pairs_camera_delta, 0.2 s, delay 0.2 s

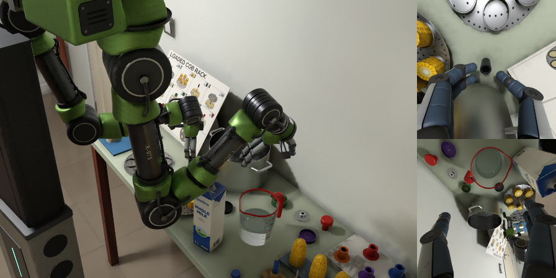R 169 47 1229, -12 57 81, -96 14 -24, 126, tips 0 -75 145, 12 74 147, -12 74 147. L -63 47 1629, -3 82 57, 8 -57 82, 34, tips 0 26 146, 12 -25 147, -12 -25 146. Base. Camera 1902, 3 -82 -57

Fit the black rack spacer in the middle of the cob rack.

R: position x=+0 y=+0 z=+0 thumb thumb_x=+0 thumb_y=-1 thumb_z=+0 index index_x=+0 index_y=+0 index_z=+0 middle middle_x=+0 middle_y=+0 middle_z=+0 | L: position x=-2 y=+20 z=+14 rotation rx=+0.0 ry=+0.1 rz=-0.1 grip=+1 thumb thumb_x=+0 thumb_y=+0 thumb_z=+0 index index_x=+0 index_y=-1 index_z=+0 middle middle_x=+0 middle_y=+0 middle_z=+0 | base forward=+0 left=+0 turn_left=+0.0
